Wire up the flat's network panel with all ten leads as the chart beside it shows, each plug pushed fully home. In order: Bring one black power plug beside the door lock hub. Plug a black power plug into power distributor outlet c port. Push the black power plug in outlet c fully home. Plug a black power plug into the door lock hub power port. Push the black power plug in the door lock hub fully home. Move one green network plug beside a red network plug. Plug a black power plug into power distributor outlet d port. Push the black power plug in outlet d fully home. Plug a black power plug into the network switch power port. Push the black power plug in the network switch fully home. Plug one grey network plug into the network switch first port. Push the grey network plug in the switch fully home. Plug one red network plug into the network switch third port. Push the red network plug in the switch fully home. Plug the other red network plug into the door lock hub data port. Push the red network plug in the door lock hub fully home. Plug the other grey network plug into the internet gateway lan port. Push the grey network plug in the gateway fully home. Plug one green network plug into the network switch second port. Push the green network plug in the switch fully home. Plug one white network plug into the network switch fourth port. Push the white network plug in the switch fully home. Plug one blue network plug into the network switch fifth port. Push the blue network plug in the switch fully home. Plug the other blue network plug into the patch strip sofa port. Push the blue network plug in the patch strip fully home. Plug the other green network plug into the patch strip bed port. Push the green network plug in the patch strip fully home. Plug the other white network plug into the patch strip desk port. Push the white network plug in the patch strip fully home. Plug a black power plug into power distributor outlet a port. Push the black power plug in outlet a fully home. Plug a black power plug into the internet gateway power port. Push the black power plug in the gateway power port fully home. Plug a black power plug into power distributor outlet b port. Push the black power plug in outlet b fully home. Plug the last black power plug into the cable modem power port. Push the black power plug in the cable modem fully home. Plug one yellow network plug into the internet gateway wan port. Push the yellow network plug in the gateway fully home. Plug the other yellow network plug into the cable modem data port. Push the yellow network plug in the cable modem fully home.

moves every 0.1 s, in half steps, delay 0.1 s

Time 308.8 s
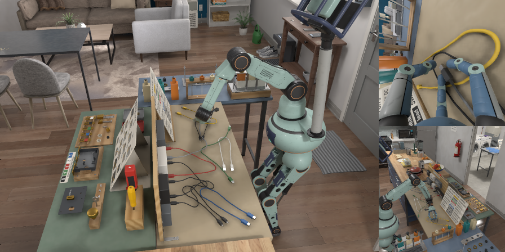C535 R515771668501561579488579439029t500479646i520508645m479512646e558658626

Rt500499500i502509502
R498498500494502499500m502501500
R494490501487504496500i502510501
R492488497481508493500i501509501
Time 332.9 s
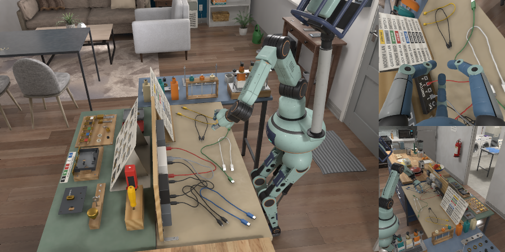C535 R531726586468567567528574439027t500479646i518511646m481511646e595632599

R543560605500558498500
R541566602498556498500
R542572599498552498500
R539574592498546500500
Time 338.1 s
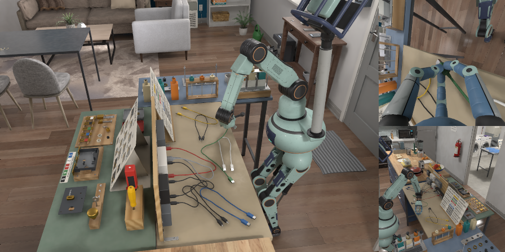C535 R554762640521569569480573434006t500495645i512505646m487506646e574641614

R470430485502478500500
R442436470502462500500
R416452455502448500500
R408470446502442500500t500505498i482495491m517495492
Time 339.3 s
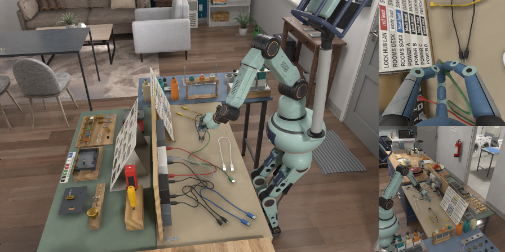C535 R510747606445567550550574456006t500495645i512506647m487507646e585635608

R449502416500438502500i482496490m517495491
R446506410500436502500
R445510409498438502500
R440518411498442502500t500503499
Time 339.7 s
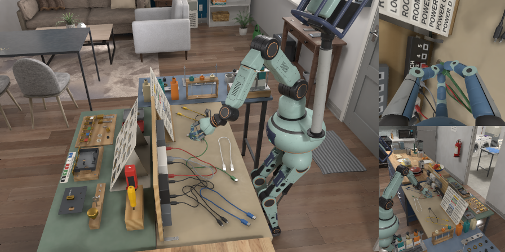C535 R496747584427566515565575487006t500495645i512506647m487507646e583637607

R439524420498448502500
R441528441498460500500t500502499i481496490m518495490
R448530459498474500500
R459526477498486500500
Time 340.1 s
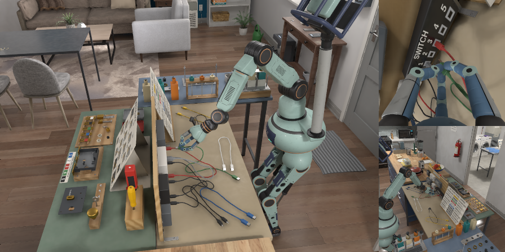C535 R484752570425566494566575505006t500495645i512506647m487507646e577642605

R466522486
R475518492
R482514497
R490506500t500502499
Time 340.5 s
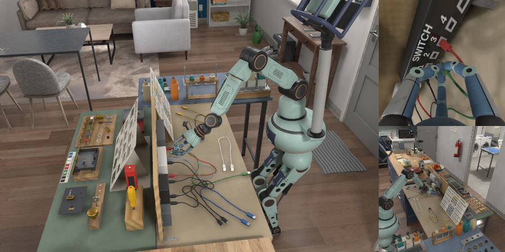C535 R477757567426566491566575507006t500495645i512506647m487507646e571650604

R496502499
Rt500508495i485492491m515492492
hold
hold
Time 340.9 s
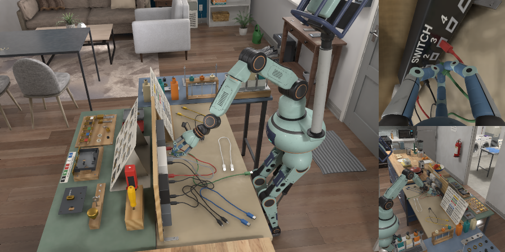C535 R476757567425566491566575507006t500496644i512505646m487506646e571650604

Rt500507496i484493491m515493492
R500500502500500502500
R495498503497500506500
R491498503495502507500
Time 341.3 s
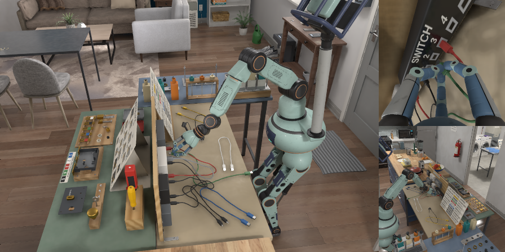C535 R476757567425565490565576507005t500496644i512505646m487506646e571650604

R489498502495502505500
R490500500498500502500
R490500498
R490500498
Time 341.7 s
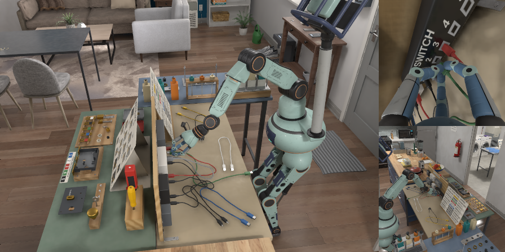C535 R474756567423563489563578504005t500496644i512505646m487506646e570651604

R492500499
R494500499
R496500499
hold
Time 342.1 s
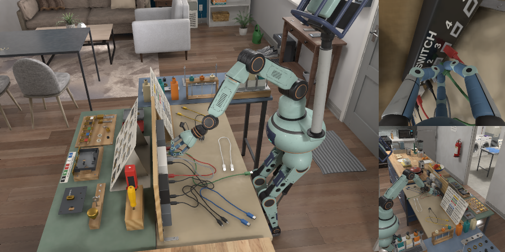C535 R473756567423563489563578504005t500497644i512505646m487506646e570652604

hold
R494500499t500508496i482492490m517492490
R492500499i481491489m518491490
R490502500t500508495m518491489
R488502500
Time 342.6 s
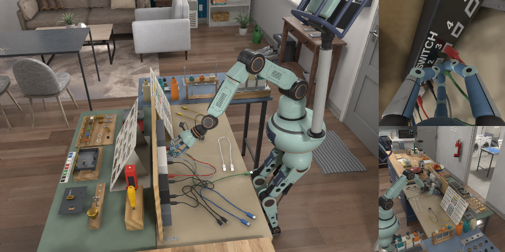C535 R472756567423563489563578504004t500498644i512505646m487506646e569652604

R488502500
R490502498
R488504498
hold
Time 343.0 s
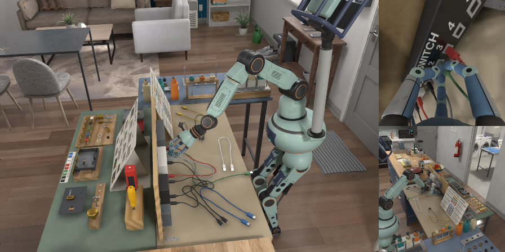C535 R471756567423563489563578504004t500498643i512505646m487506646e569653604

R490504500
Rt500506497m518491490
R498502500t500501499i486494492m514494493
R502500498t500491502i495499497m505498497
R502500498t500486504i502503500m499502500
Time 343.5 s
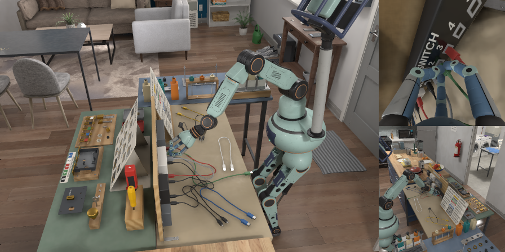C535 R471757567423563489563578504004t500498643i512505646m487506646e569653604

R506498499t500485504i502504500m499503500
R526494502t500491503i502505501m499504501
R546492504t500497501
R534494502i501503500
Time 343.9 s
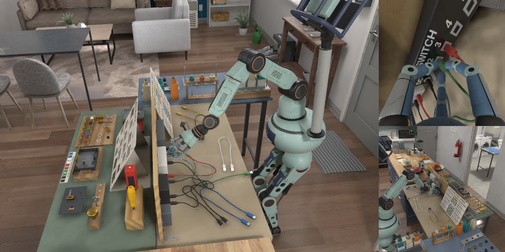C535 R477756567423563489563578504019t500483647i515509647m485509647e572649604

R512498502i500501500m501500500
Ri500499500m500499500
hold
R498500500t500506500i496497500m504497500
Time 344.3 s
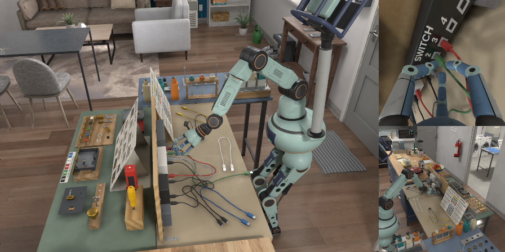C535 R478755567423563489563578504019t500483647i515509647m485509647e572648604

R496500499i495497500m505497500
R494502499t500506500i495497500m505497500
R494504499t500506500i495497500m505497500
R496504499t500506500i495497500m505497500
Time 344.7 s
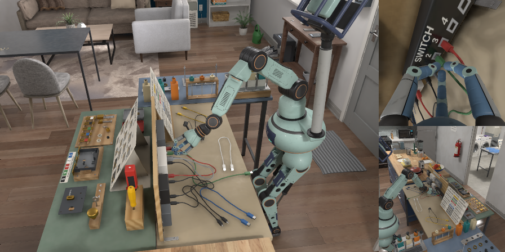C535 R477756567423563489563578504008t500489647i511506647m490506647e572649604

R498504500t500506499i495497499m505497499
R496506499t500502499
R492502499t500512493i485491490m515491490
R490498498t500524484i471483476m529483476
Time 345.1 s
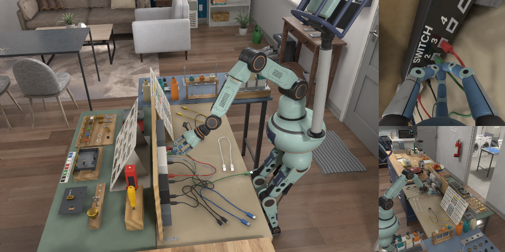C535 R476757567423563489563578504000t500494647i507505647m493504647e571650604

R486494498t500520488i476486481m524486481
R480494497t500513492i481488486m520488486
R478494498t500508496i486491491m514491491
R476494498t500504498i491493495m509494495
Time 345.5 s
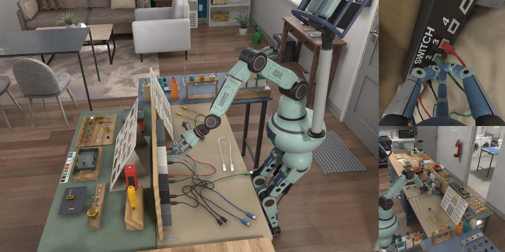C535 R475756567423563489563577504000t500497645i507506647m493505647e571650604

R480496497t500504498i492494495m508494495
R480496497t500504498
R480498497
Ri491491495
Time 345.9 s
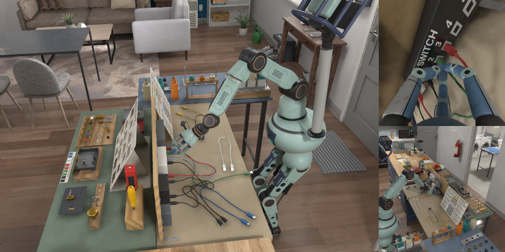C535 R474755567424564489564577504001t500497646i508508648m493508648e571650604

hold
hold
R492500497500500502500
R503500496500500500500
R509500497t500499499i495494496m505494496
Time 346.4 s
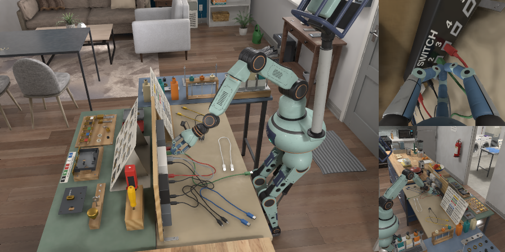C535 R474755567424564490564577504000t500497646i508507648m493507648e571650604

R511500498t500491500i502499498m497500498
R510496500t500487500i507503499m492503499
R508492499t500488501i508505500m491504500
R510490502
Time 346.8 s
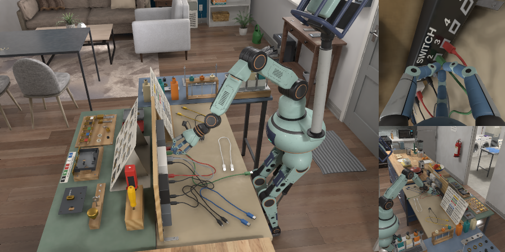C535 R477754567424564489564577504014t500484646i513507646m487507646e572648604

R516488503500498500500
R522478504502496498500
R529472507505492495500t500497500i503501500m497502500
R545464512512482490500
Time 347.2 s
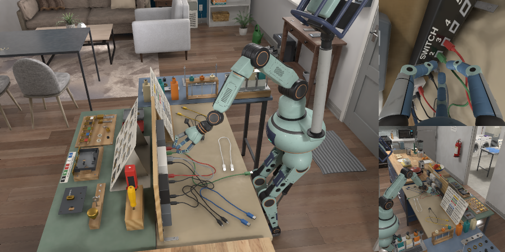C535 R481750568425565488565576508022t500481647i516510647m483509646e576643607

R556458518519472483500i502501500
R557462520519468483500
R555470520517464485500
R550478519513464486500
